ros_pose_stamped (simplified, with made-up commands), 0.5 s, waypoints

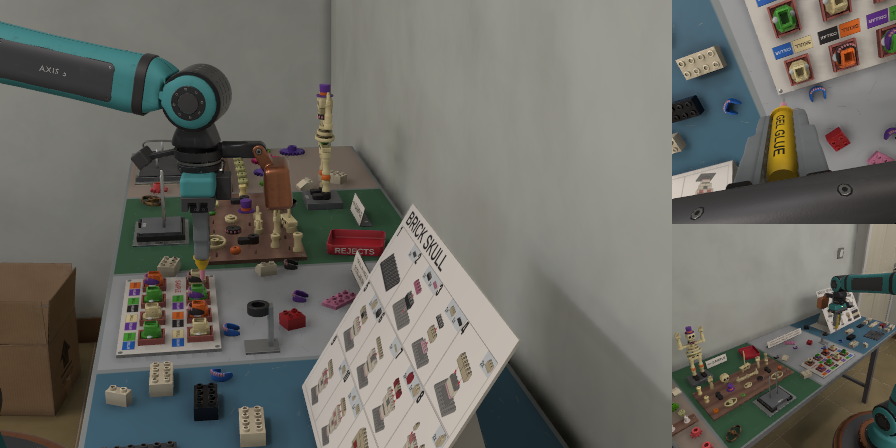R 492 -90 162, -1 0 -100, 0 100 0, 18. Base. Camera 590 -1406 641, 7 94 -32, 100 -7 0
pose: {position: {x: 0.4921, y: -0.0897, z: 0.1620}, orientation: {x: -0.001, y: -1.000, z: 0.001, w: 0.004}}
gripper: {position: 0.0182}
base: {forward: 0.0000, left: 0.0000, turn_left: 0.000}

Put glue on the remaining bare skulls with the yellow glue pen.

pose: {position: {x: 0.5737, y: -0.0971, z: 0.1621}, orientation: {x: -0.001, y: -1.000, z: 0.001, w: 0.001}}
gripper: {position: 0.0135}
base: {forward: -0.0002, left: -0.0002, turn_left: 0.000}
